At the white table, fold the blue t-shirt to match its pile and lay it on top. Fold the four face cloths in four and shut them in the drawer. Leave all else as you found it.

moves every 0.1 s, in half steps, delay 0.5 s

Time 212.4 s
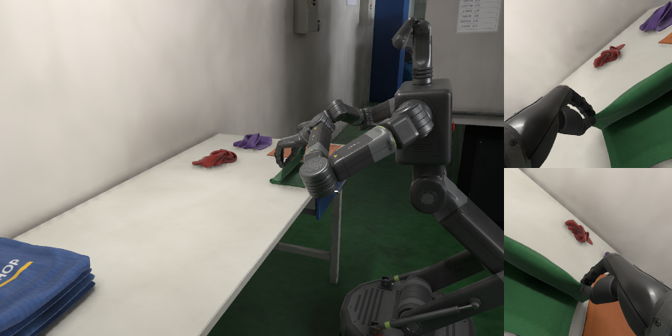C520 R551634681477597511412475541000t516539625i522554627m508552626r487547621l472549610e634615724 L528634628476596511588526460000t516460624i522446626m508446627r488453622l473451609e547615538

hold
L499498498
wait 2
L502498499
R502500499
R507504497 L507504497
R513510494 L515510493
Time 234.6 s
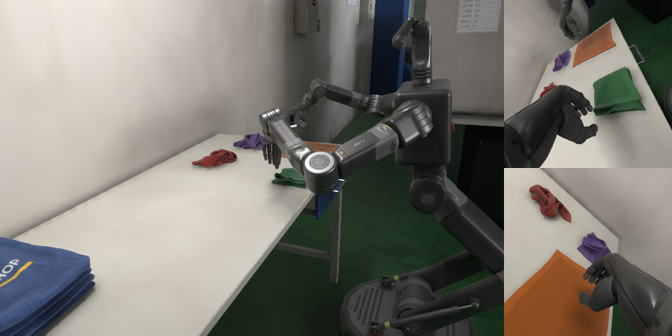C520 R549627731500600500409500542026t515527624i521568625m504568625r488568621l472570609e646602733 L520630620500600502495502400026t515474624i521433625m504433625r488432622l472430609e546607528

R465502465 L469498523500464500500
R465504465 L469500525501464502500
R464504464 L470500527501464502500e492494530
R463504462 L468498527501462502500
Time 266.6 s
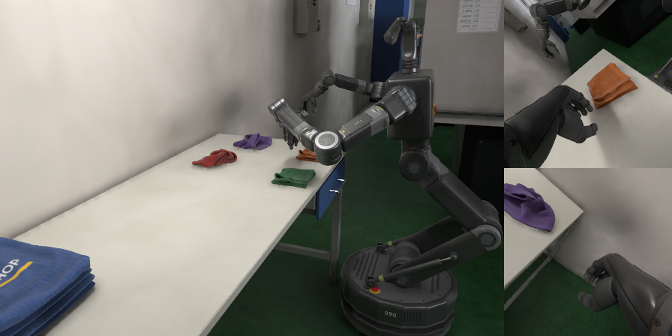C520 R576625812500600500409500541027t515526624i521567625m504567625r487568622l472569609e674598811 L543633688504600508456509410024t515473624i521434625m504434625r488433622l473431609e565612603

R506492480r500510500 L476490548496466502500
R508492479l500504500 L472490554495462502500
R506492480l500503500 L471492553495462502500
R505492478 L469492553496462502500
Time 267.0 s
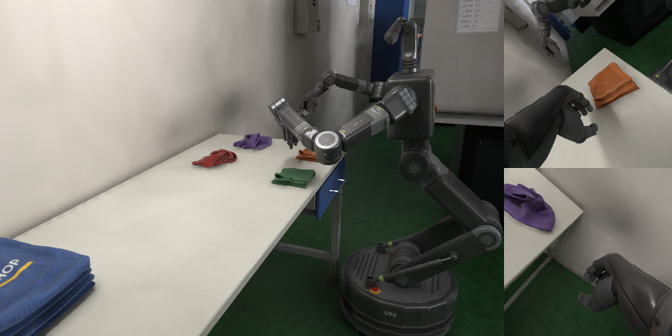C520 R576625812500600500409500541036t515522624i521572626m504572625r487573622l472575609e674598811 L541633690504600507461508408027t515474624i521432625m504432625r488432622l473430609e565612604

R505492478 L469494553496462502500
R505490478 L469494552496462502500
R505490478 L469494552498462501500
R503490479 L470496549498462501500
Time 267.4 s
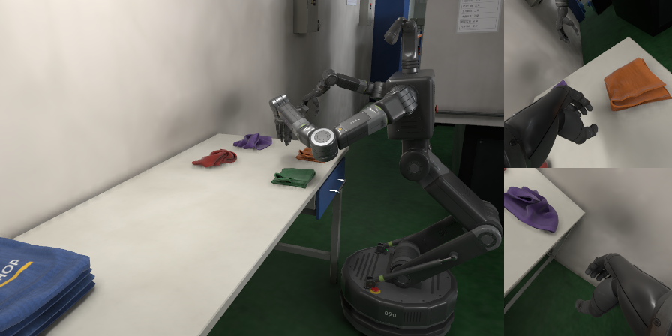C520 R577624808500600500409500541056t515512624i521582625m504582625r487582622l473583609e674598811 L536631700501600504482504402028t515475624i521432625m504432625r488431622l473430609e563611610

R503490479 L470498551498462501500
R503488479 L468498550498462501500
R503488479 L467498548501462502500
R502488481 L467500548501462502500
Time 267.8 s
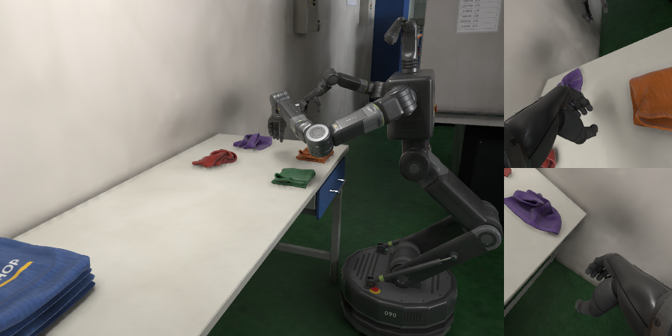C520 R578623804500600500409500541056t515511624i521582625m504582625r487583622l473585609e674598811 L529630711500600501509501400028t515475624i521432625m504432625r488431622l473430609e560609619

R502490481 L467502548501462502500
R501490482 L467504548501462502500
R501488482 L468504545501462502500
R501486482 L466508546500462500500
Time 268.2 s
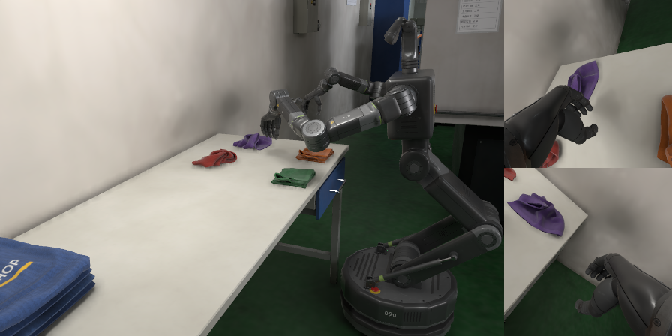C520 R578621800500600500409500541056t515511624i521582625m504582625r487583622l473585609e673598811 L522630723501600500538500408028t515475624i521432625m504432625r488431622l473430609e558607632

R502486479 L466512546500462500500
R503484477 L466520546501460502500
R504482474 L471528542501464502500
R502482475 L480536529501474502500
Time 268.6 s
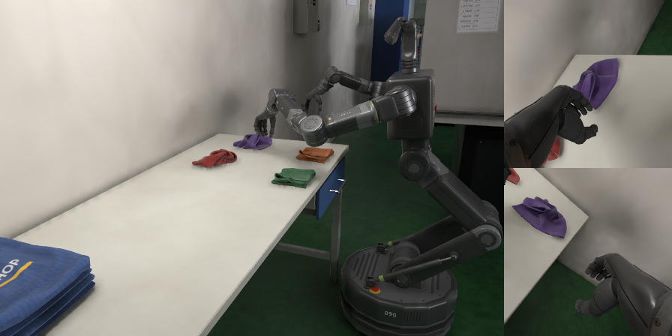C520 R578620797500600500409500541056t515511624i521582625m504582625r487583622l473585609e671598811 L515632733500600500562500421028t515475624i521432625m504432625r488431622l473430609e559605644

R501486482 L489538514501486502500
R501490488 L496528502
L499510498500498500500
hold
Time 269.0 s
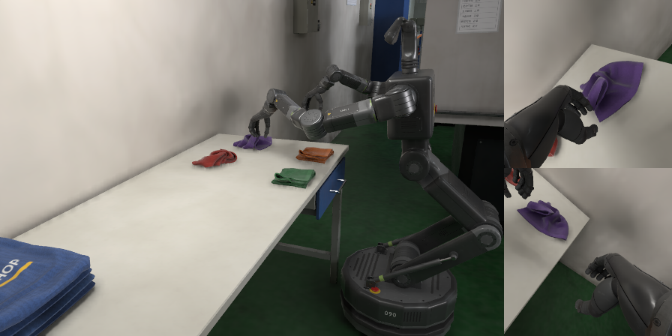C520 R579617793500600500409500541056t515511624i521582625m504582625r487583622l473585609e670598811 L508635742500600500579500439028t515475624i521432625m504432625r488431622l473430609e561603655

hold
hold
hold
hold
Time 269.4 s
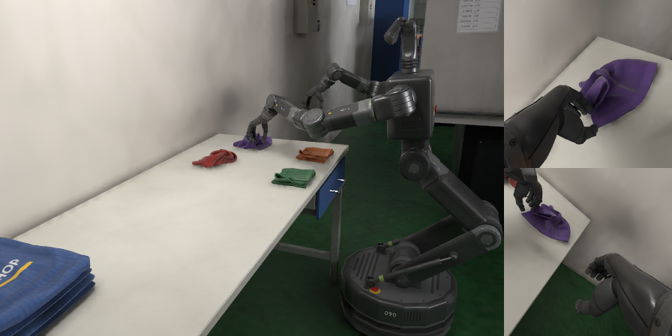C520 R579615791500600500409500541056t515511624i521582625m504582625r487583622l473585609e668597811 L506642745500600500584500446028t515475624i521432625m504432625r488431622l473430609e563603662

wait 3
L502496495
hold
hold
L502498499
L504500498
L506502495
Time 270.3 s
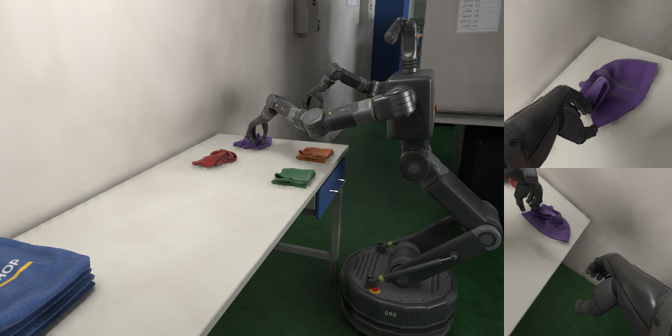C520 R579615791500600500409500541056t515511624i521582625m504582625r487583622l473585609e668597811 L506642745500600500584500446028t515475624i521432625m504432625r488431622l473430609e564603662

L509508491
L512514492
L508520494e500510491
L505522496e500506496
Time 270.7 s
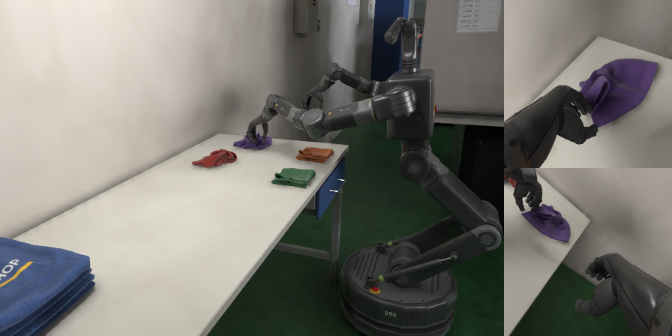C520 R579615791500600500409500541056t515511624i521582625m504582625r487583622l473585609e668597811 L506642745500600500584500446028t515475624i521432625m504432625r488431622l473430609e563603662

L497522499
L493518503
L491512504
L489506505
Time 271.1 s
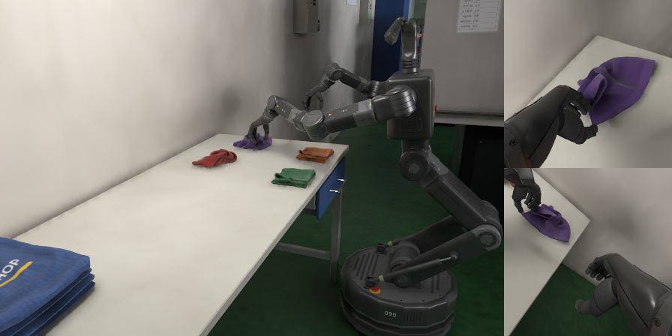C520 R579615791500600500409500541056t515511624i521582625m504582625r487583622l473585609e668597811 L508644744500600500584500446028t515475624i521432625m504432625r488431622l473430609e563605660

L493500503
hold
hold
hold
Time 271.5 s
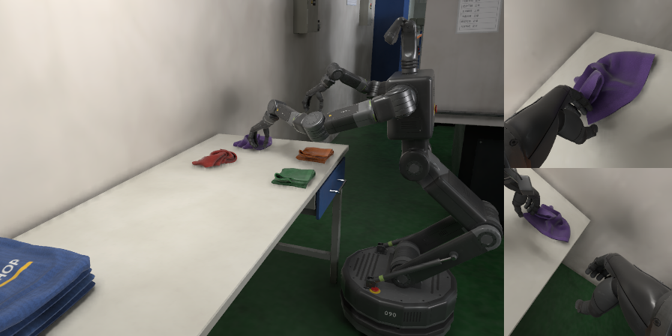C520 R579615791500600500409500541056t515511624i521582625m504582625r487583622l473585609e668597811 L507648744500600500584500446028t515475624i521432625m504432625r488431622l473430609e564606660

L501500497
L501504497
L501506497
L501506497
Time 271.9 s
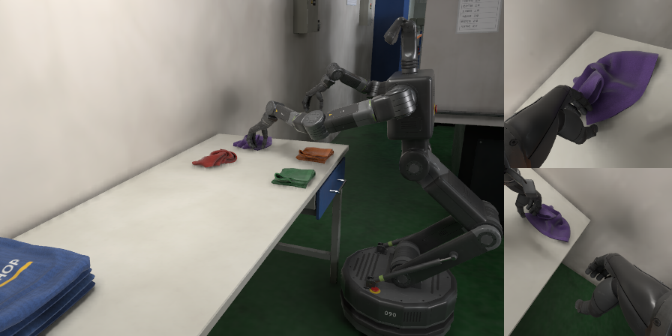C520 R579615791500600500409500541056t515511624i521582625m504582625r487583622l473585609e668597811 L506649745500600500584500446028t515475624i521432625m504432625r488431622l473430609e565605663

L501504497
L501504497
L501504497m500499500
hold
L501504497
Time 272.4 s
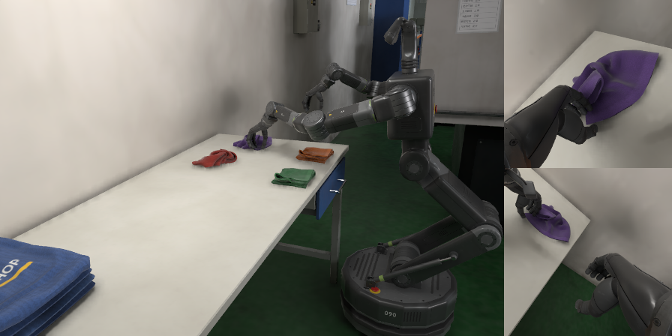C520 R579615791500600500409500541056t515511624i521582625m504582625r487583622l473585609e668597811 L506650745500600500584500446028t515475624i521432625m504432625r488431622l473430609e565606663

hold
L503504497i500499501m500498501
hold
Li500498501
L501506497
hold
Lm501498501
